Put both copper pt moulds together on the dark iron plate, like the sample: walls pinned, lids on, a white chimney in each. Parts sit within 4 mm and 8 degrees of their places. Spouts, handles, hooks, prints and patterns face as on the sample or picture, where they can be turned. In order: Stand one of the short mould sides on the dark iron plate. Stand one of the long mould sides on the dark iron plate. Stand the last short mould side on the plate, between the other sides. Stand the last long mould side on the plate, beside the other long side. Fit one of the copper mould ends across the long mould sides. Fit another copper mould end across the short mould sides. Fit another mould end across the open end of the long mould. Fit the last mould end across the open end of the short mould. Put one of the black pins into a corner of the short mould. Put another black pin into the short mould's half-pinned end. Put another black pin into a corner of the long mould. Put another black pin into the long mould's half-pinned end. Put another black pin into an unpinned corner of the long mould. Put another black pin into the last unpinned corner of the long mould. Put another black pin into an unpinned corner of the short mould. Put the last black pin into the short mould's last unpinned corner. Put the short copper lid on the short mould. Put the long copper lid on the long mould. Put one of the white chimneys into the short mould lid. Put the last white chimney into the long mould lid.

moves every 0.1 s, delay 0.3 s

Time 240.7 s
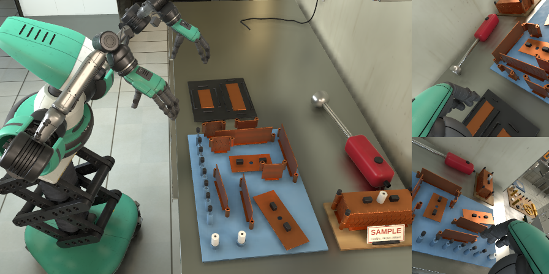C543 R464668461500600501598500478096t515488623i521606624m504606625r487607622l472604602e394665410 L484683552500600500402500521096t515512623i521394624m504394625r487393622l472396602e428681622

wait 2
Li501500500r500511501l500502501
Li502500500m501500500r500542494l502524507
Li502500500m502500500r502564467l506554496
Lr503552448l507561468
Ll504538454
Ll502512463
Ll500500483
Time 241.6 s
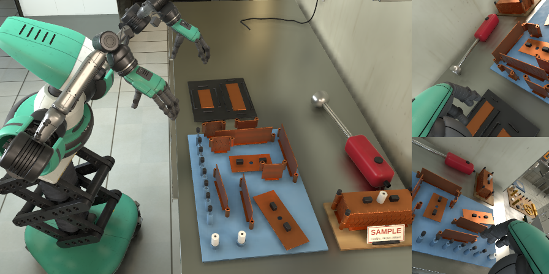C543 R464668461500600500598500478096t515488623i521606624m504606625r487607622l472604602e394665410 L484683552500600500402500521096t515512623i523395624m505394625r488449603l476436606e428681622

Lr500499495
R499498500 L499498500l500500498
R498493500e502498500 L499493500e503499499
R498488501e504494500 L498488500e504496498
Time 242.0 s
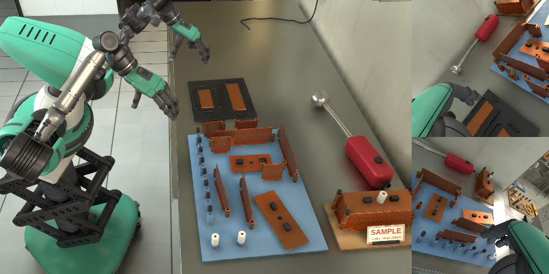C543 R464668461500600500598500478096t515488623i521606624m504606625r487607622l472604602e394665410 L484683552500600500402500521096t515512623i523394624m506394625r490461570l479461561e428681622

R498483501500500499500e502488501 L498483500500500499500e503490499
R498480501e500484501 L498480501e501485499
R498476500e499480502 L498476501e500482498
R499473500e498477504 L498473500e500479496
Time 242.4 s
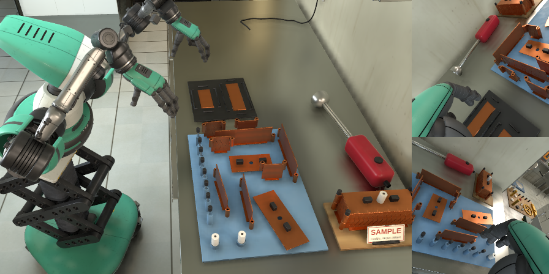C543 R463664461500600501598500478096t515488623i521606624m504606625r487607622l472604602e395662411 L483679552501600500402501521096t515512623i523394624m506394625r490460567l478461560e429679621

R499473500e498478505 L499474499e500479496
R500477500e498480504 L500477500e500481497
R500480500e498481502 L501480500e499482498
R500479500e497479502 L501479500e497480499
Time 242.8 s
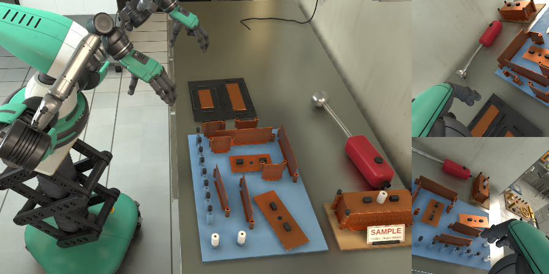C543 R463653461501600500598499478096t515488623i521606624m504606625r487607622l472604602e394653412 L482668553501600500402501521096t515512623i523394624m506394625r490460567l478461560e429671620

R500476500e496477503 L500477500e497479498
R500478500e496478503 L499478500e497480498
R500481500e497480502 L500481500e498482499
R501480500e497480502 L500480500e498481498
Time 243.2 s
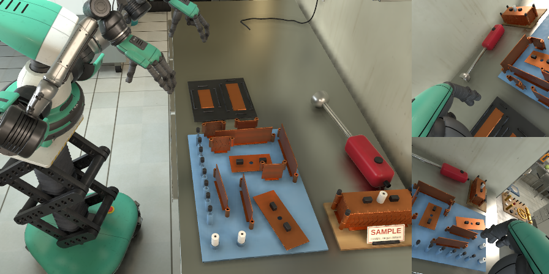C543 R463644461501600500598500478096t515488623i521606624m504606625r487607622l472604602e393644414 L483659553501600500402501521096t515512623i523394624m506394625r490460567l478461560e429662619

R501478500e497479503 L501478500e498480498
R500479500e497480503 L500479500e498481498
R500480500e497481502 L500480500e499482498
R500480500e498480502 L500480500e499482497
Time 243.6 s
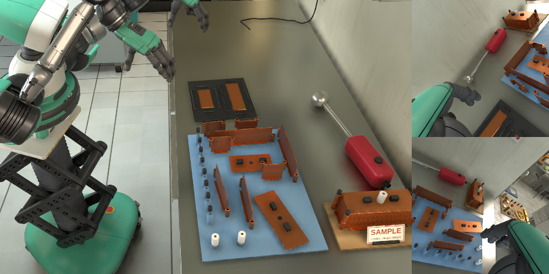C543 R463635461501600500598499478096t515488623i521606624m504606625r487607622l472604602e392635415 L483650553501600500402501521096t515512623i523394624m506394625r490460567l478461560e428654618

R501479500e498479502 L500478499e499480497
R501478500e497478502 L500479499e499480498
R500477500e498478503 L501478500e499480497
R500480500e498480502 L501480500e499481498
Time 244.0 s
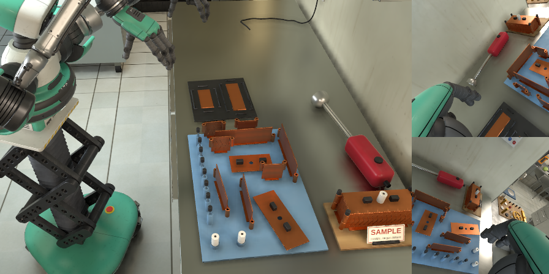C543 R463626461501600500598499478096t515488623i521606624m504606625r487607622l472604602e391626416 L483641553501600500402501521096t515512623i523394624m506394625r490460567l478461560e427646617

R501481500e499481502 L500480500e500482497
R501480500e499480502 L500480500e500483497
R501480500e499480502 L501480500e501483497
R500479500e499480502 L501480500e501483496
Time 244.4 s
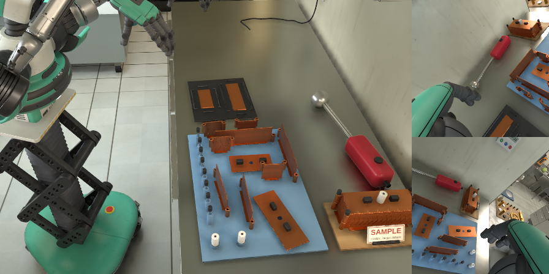C543 R463617461500600500598500478096t515488623i521606624m504606625r487607622l472604602e390617417 L483633553501600500402501521096t515512623i523394624m506394625r490460567l478461560e427638616

R500480500e499481501 L500481500e501484496
R501483500e500482501 L500482499e502485497
R501486500e500483499 L501485499500500501500e501486497
R500489499500500501500e500487499 L501489500e502491498
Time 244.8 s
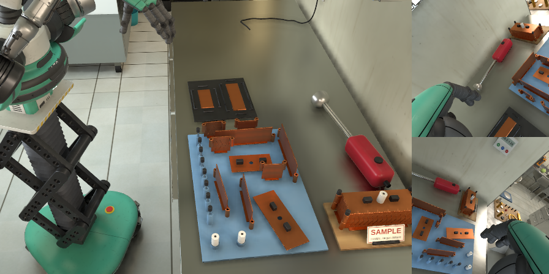C543 R463608461501600500598500478096t515488623i521606624m504606625r487607622l472604602e390609418 L483624553501600500402501521096t515512623i523394624m506394625r490460567l478461560e427631614

R500494499e501493499 L500494500e503498497
Re501499500 L500499500e503503497
R501499500
hold
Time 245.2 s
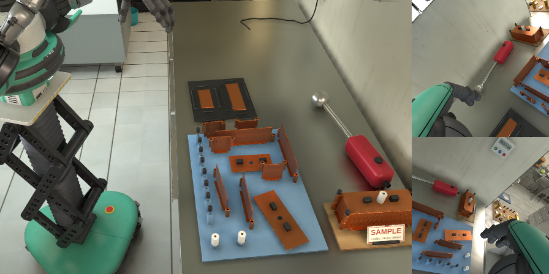C543 R464603461500600500598500478096t515488623i521606624m504606625r487607622l472604602e390604418 L483618552500600499402500521096t515512623i523394624m506394625r490460567l478461560e428627613

hold
hold
B501499500
B504496498
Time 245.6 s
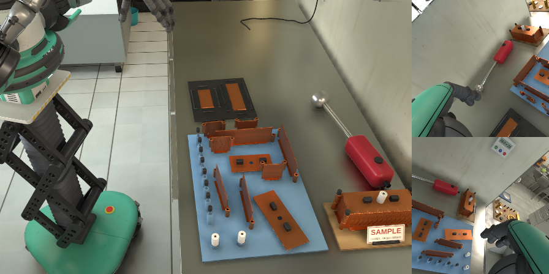C543 R464603461500600500598501478096t515488623i521606624m504606625r487607622l472604602e390604418 L484619552500600500402500521096t515512623i523394624m506394625r490460567l478461560e429628613

B509492495
B515487491
B521482488
B526477486
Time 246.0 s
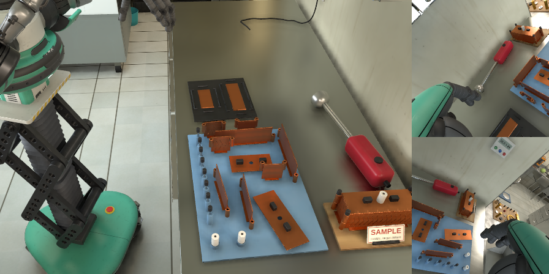C543 R464603460500600500598500478096t515488623i521606624m504606625r487607622l472604602e391604416 L484618552500600499402501522096t515512623i523394624m506394625r490460567l478461560e431627610

B530474484
B533471482
B536468480
B538466478
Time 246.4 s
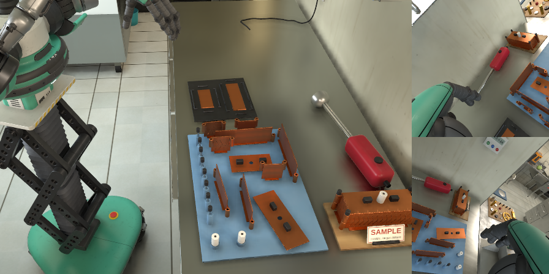C543 R469603446500600500597500474096t515488623i521606624m504606625r487607622l472604602e395604403 L493619537500600499403500525096t515512623i523394624m506394625r490460567l478461560e442627596

B539464478
B540464478
B540464478
B539466478
